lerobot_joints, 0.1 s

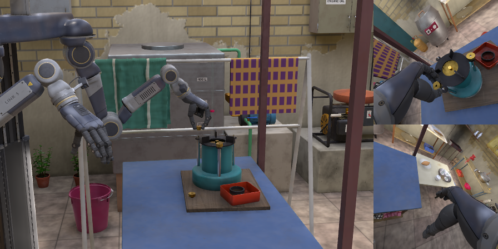R joints 54 56 -66 120 39 -98 40, 463 -204 331, 0 0 -100, 100 0 0, 96, tips 15 -12 123, 21 106 124, 4 106 125, -13 107 122, -28 104 102. L joints 50 24 -11 103 1 -89 5, 425 494 237, 0 0 -100, -73 -69 1, 17, tips 15 -30 125, 24 -60 125, 6 -64 125, -10 -43 56, -22 -42 51. Torso joints 715. Base. Camera 1268 -1162 735, -46 85 -26, 88 48 -1
{"right_j1.pos": 54.2, "right_j2.pos": 56.5, "right_j3.pos": -66.0, "right_j4.pos": 119.7, "right_j5.pos": 39.5, "right_j6.pos": -98.2, "right_j7.pos": 40.4, "right_grip.pos": 100, "right_thumb_x.pos": 14.9, "right_thumb_y.pos": -12.0, "right_thumb_z.pos": 123.1, "right_index_x.pos": 21.1, "right_index_y.pos": 105.6, "right_index_z.pos": 124.2, "right_middle_x.pos": 3.9, "right_middle_y.pos": 106.3, "right_middle_z.pos": 125.3, "right_ring_x.pos": -12.5, "right_ring_y.pos": 106.7, "right_ring_z.pos": 121.6, "right_little_x.pos": -28.2, "right_little_y.pos": 104.3, "right_little_z.pos": 102.2, "left_j1.pos": 49.8, "left_j2.pos": 23.8, "left_j3.pos": -10.9, "left_j4.pos": 102.7, "left_j5.pos": 1.4, "left_j6.pos": -89.5, "left_j7.pos": 5.5, "left_grip.pos": 18, "left_thumb_x.pos": 15.2, "left_thumb_y.pos": -30.5, "left_thumb_z.pos": 124.6, "left_index_x.pos": 24.1, "left_index_y.pos": -60.4, "left_index_z.pos": 125.0, "left_middle_x.pos": 5.9, "left_middle_y.pos": -64.2, "left_middle_z.pos": 124.9, "left_ring_x.pos": -10.4, "left_ring_y.pos": -43.3, "left_ring_z.pos": 55.5, "left_little_x.pos": -21.8, "left_little_y.pos": -41.9, "left_little_z.pos": 50.5, "t1.pos": 714.8, "forward.pos": 0.0, "left.pos": 0.0, "turn_left.pos": 0.0}

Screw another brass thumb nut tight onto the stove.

{"right_j1.pos": 54.2, "right_j2.pos": 56.5, "right_j3.pos": -66.0, "right_j4.pos": 119.7, "right_j5.pos": 39.5, "right_j6.pos": -98.2, "right_j7.pos": 40.4, "right_grip.pos": 100, "right_thumb_x.pos": 14.9, "right_thumb_y.pos": -12.0, "right_thumb_z.pos": 123.1, "right_index_x.pos": 21.1, "right_index_y.pos": 105.6, "right_index_z.pos": 124.2, "right_middle_x.pos": 3.9, "right_middle_y.pos": 106.3, "right_middle_z.pos": 125.3, "right_ring_x.pos": -12.6, "right_ring_y.pos": 106.7, "right_ring_z.pos": 121.6, "right_little_x.pos": -28.2, "right_little_y.pos": 104.3, "right_little_z.pos": 102.2, "left_j1.pos": 49.8, "left_j2.pos": 22.3, "left_j3.pos": -10.8, "left_j4.pos": 101.9, "left_j5.pos": 1.2, "left_j6.pos": -87.1, "left_j7.pos": 5.4, "left_grip.pos": 2, "left_thumb_x.pos": 15.3, "left_thumb_y.pos": -38.8, "left_thumb_z.pos": 122.5, "left_index_x.pos": 23.2, "left_index_y.pos": -56.5, "left_index_z.pos": 124.1, "left_middle_x.pos": 5.8, "left_middle_y.pos": -59.4, "left_middle_z.pos": 123.1, "left_ring_x.pos": -10.6, "left_ring_y.pos": -43.6, "left_ring_z.pos": 55.3, "left_little_x.pos": -21.3, "left_little_y.pos": -41.5, "left_little_z.pos": 51.3, "t1.pos": 714.8, "forward.pos": 0.0, "left.pos": 0.0, "turn_left.pos": 0.0}
